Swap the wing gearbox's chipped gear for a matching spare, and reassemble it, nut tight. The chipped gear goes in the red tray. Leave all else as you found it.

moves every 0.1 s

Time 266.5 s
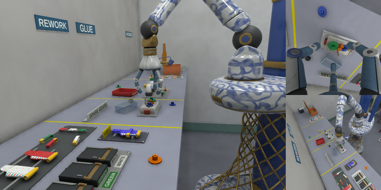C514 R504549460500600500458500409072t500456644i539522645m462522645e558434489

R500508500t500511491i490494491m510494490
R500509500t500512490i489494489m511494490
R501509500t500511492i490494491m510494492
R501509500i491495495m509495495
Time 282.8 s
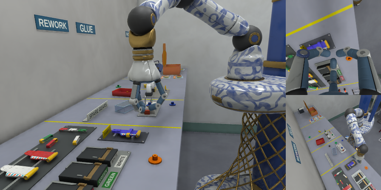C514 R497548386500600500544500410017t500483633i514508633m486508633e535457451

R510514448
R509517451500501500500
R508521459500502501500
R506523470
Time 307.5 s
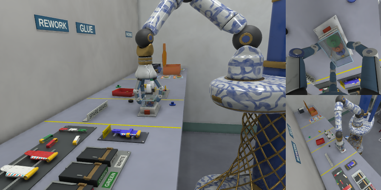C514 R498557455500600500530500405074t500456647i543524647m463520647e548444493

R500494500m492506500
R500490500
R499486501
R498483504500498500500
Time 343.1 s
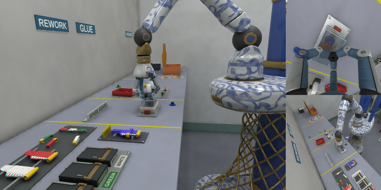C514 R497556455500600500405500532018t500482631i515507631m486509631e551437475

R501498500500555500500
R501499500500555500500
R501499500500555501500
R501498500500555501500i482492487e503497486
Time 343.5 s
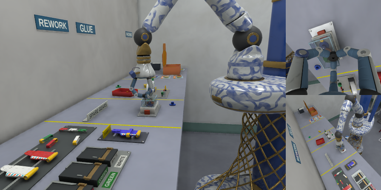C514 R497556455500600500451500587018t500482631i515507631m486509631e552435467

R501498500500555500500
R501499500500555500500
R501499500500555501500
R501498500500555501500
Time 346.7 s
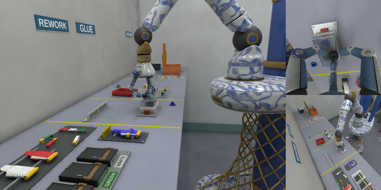C514 R497555455500600500430500572034t500475632i522512632m479512632e552435468

R500500500500449500500
R500499500500450500500
R500499500500450500500e498504519
R500500500500450500500
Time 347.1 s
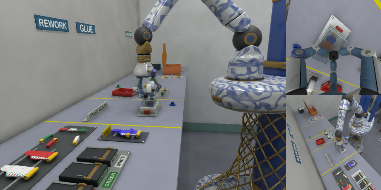C514 R497555455500600500401500513034t500475632i522512632m479512632e551436475

R500500500500451500500
R500500500500460500500
R499500500500471500500
R500500500500484500500
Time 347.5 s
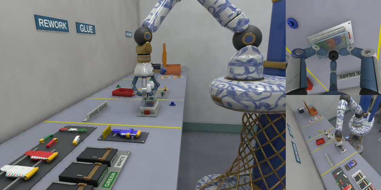C514 R497555455500600500412499452034t500475632i522512632m479512632e551438481

hold
hold
hold
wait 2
R500501500
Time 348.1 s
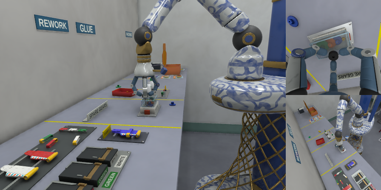C514 R497555455499600500413499450034t500475632i522512632m479512632e551438481

hold
hold
R500500501
hold
R500500500t500504500i498499500m502499500
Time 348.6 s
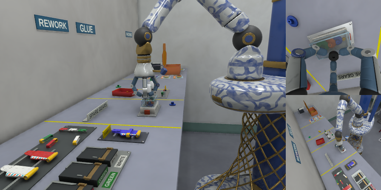C514 R497556455500600500413499451034t500475632i522512632m479512632e551438481

R500500500500501500500t500509500i493496500m507496500
R500500500500503500500t500502500i498499499m502499499
R500500500500512500500t500506496i490495494m509494494
R500500500500523500500t500501500i497499500m503498500
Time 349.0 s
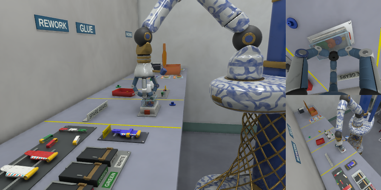C514 R497556456500600500409500458024t500480632i518510631m483510631e551438480

R500500499500535500500t500502501i501501501m500500501
R500500500500544500500t500501500i496498499m503498499
R500501500500547500500t500508495i486493491m512492491e501498488
R500500500500548500500t500514489i478489482m520487482
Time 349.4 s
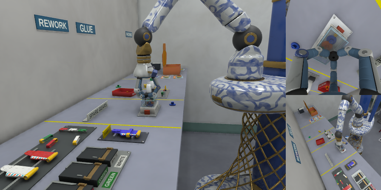C514 R497556455500600500401500517021t500482631i517508632m485510631e551437475

R500500500500548500500t500515490i478490482m520487482
R501499500500548500500t500514490m519487483
R501499500499549500500
R500499500499547501500
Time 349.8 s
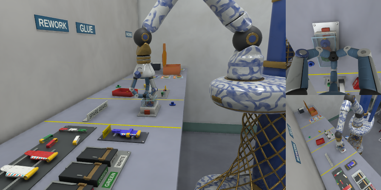C514 R497556455500600500438500579019t500483631i516507631m486510630e551436468

R500499500500538501500
R500499500500527500500
R500498500500514500500
R500498500500505501500
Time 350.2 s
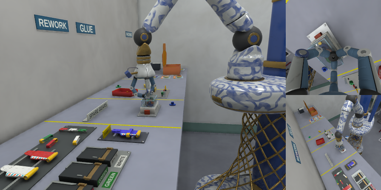C514 R497556455500600500476500597019t500483631i516507631m486510630e552435464

Ri478493484m518485484
hold
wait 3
R500497500
Ri477493483m517484483
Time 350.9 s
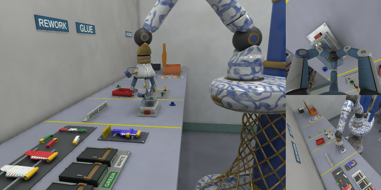C514 R497556455500600500476499597019t500483631i516507631m486510631e552435464

hold
hold
R500497500499510500500
R500497500499520500500
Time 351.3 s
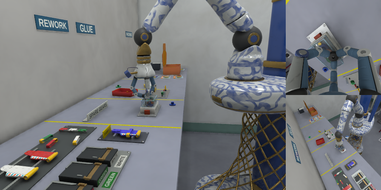C514 R497556455500600500481500598019t500483631i516507631m486510631e552435464

R500497500500528500500e501498495
R500497500500535501500i477494483m517484483
R500497500500538501500
R500497500500536501500
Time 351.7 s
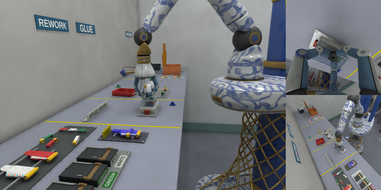C514 R497556455500600500529500596019t500483631i516507631m486510631e552435460

R500497500500530501500
R500497500500522501500
R500497500500512500500i476496482m516482482
R500497501500505500500
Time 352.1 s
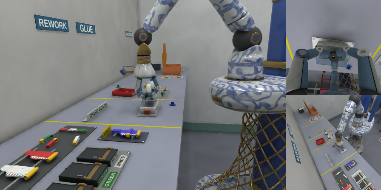C514 R497556455501600500558499581019t500483631i517506631m487511631e553435457

hold
Rm515480482
R500497501500502501500
R500497501500510501500
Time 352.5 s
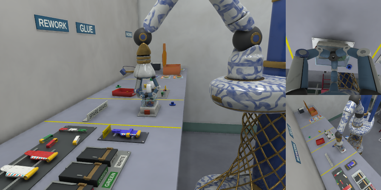C514 R497556455501600501559499581019t500483631i516506631m487511631e553435457

R500497501500520501500i475498482
R500497501499530501500
R500497501500536501500m515479482
R500497501500532501500e503500493
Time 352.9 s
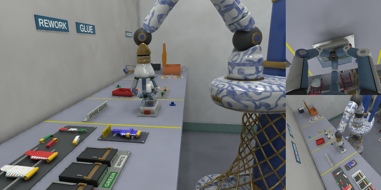C514 R497556455501600500588499548019t500482631i517505631m488513631e553436453

R500497501500524501500i475499482m514477481
R500497501500514501500i478492482m517485483
Ri481493484
hold
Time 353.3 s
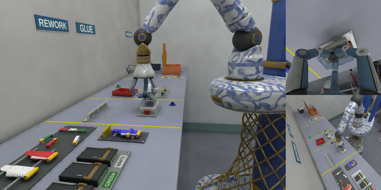C514 R497556455500600500595500533018t500483631i516502631m488513630e553436453

hold
R501497500500506500500i479496484m517484483
R501497500500512500500
R501496500501514500500e503500488
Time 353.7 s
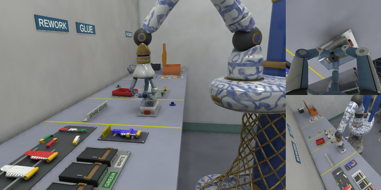C514 R497556455500600500597500525018t500483630i516501630m489514630e553436452

R501496500501514500500i478498485m515482484e503501484
R501496500500514500500e503501485
R501496501500513501500t500513491i477500485m513480484e504501487
R501496500500508501500e504501491
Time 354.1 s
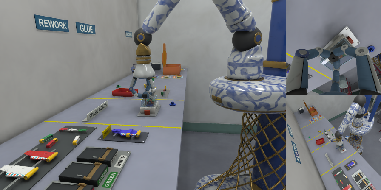C514 R496557455500600500600500504018t500483630i516499630m492516630e554437446

Re502500496
R501496500i477502485m511478484
R501496500501501500500
Ri477503485m511477483
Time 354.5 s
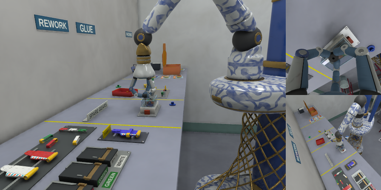C514 R496556455500600500600500503018t500483630i516499630m491516630e554437445

hold
Rt500510493i482501488m511482487
Rt500504498i494500497m504494497
R501497500t500499500i501500500m500500501
Rt500499500i501501500m499500500e502501494
R501497501t500498499i500502499m498500499
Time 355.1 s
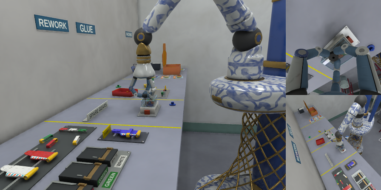C514 R497556455500600500600500503022t500481631i518499631m491517631e554437443

Rt500498499i501502499m497500499e502501494
R501497501t500495500i505506500m493501500
R501493500t500488501i510512501m486502501e504499493
R500485500t500486505i512515506m481502506e508496494
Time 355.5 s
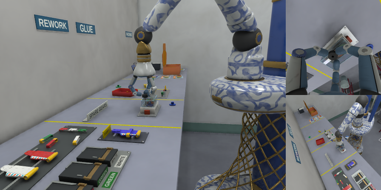C514 R497554455500600500600500502031t500475631i522504631m484518631e556437441

R499473499500500502500t500485511i514515512m480504512
R499463500499500507500t500488513i511511513m485504513
R498461500498500517500i507507509
R497465499497500526500m497500504
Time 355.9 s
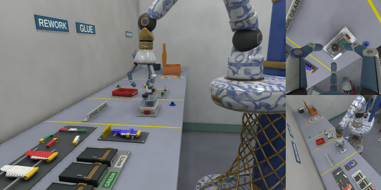C514 R496541455487599499599513502068t500459644i537520644m464522644e567429444

R494472498496500531500m499499501
R492479498496500530500
R494487499498500521500t500499499
R496493501500500512500t500499500
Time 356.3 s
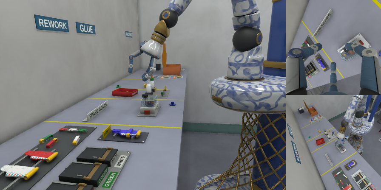C514 R492531454449586494586551500069t500458645i537521645m463521645e581420456

R497498500500500507500
R497499500499500505500
R497497500498500505500
R497496500499500506500e499500529
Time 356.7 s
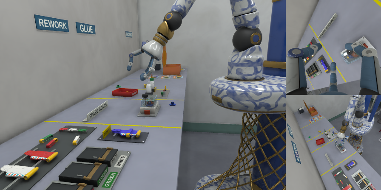C514 R491530455441581494581559500070t500457646i537521645m463521645e581419464

R497496500499500506500e499501527
R496494499499500506500e499501524
R495494498499499507500e499501519
R496495498498499507500e498502515
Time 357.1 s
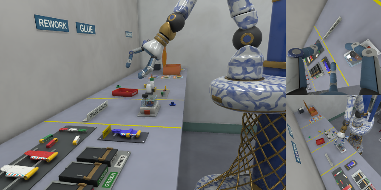C514 R489528455435576495576565500070t500457646i537521645m463521645e581420474

R492495497498500509500e494504516
R479491497498500515500
R472489497498500517500
R476492497498500511500
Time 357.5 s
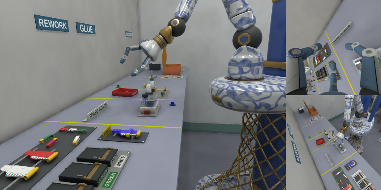C514 R483525454423563493563577499070t500457646i537521645m463521645e575423483

R485496498499499505500
hold
R499500500
hold
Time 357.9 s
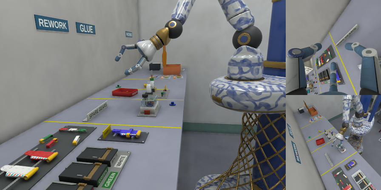C514 R477523453418557491558582498070t500457646i537521645m463521645e572425485

hold
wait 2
R500501500
hold
hold
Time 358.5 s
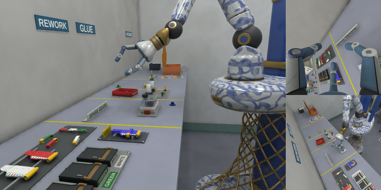C514 R477523453419557491558582498070t500457646i537521645m463521645e572425485

hold
hold
hold
hold
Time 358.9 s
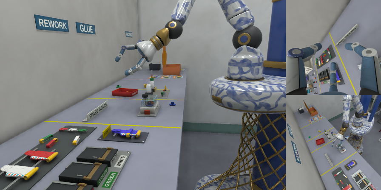C514 R477523453418557491558582498070t500457646i537521645m463521645e572425485

hold
hold
hold
hold
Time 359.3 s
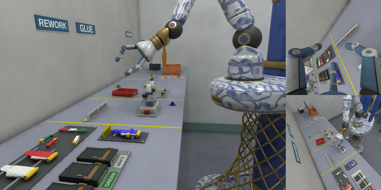C514 R477523453418557491558582498070t500457646i537521645m463521645e572425485

done
